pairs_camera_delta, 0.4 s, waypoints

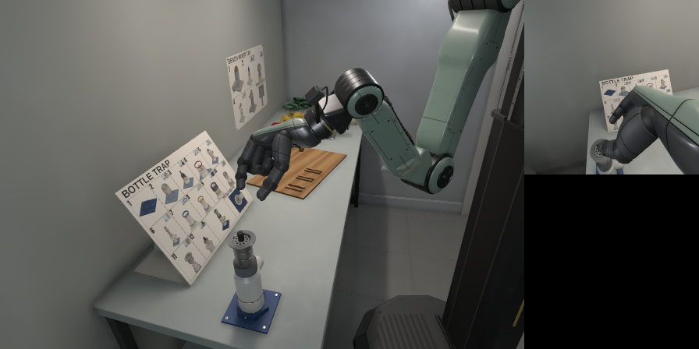R -20 23 620, -41 91 -4, -69 -28 67, 24, tips 19 26 148, 20 85 150, 8 52 83, -13 49 76. Base. Camera 617, -10 -88 -47

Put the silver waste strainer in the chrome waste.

position x=+3 y=-17 z=-3 rotation rx=+0.2 ry=+0.1 rz=-0.2 grip=+5 thumb thumb_x=+0 thumb_y=-3 thumb_z=+0 index index_x=+0 index_y=+4 index_z=+0 middle middle_x=+0 middle_y=+0 middle_z=+5 ring ring_x=+0 ring_y=+0 ring_z=+3
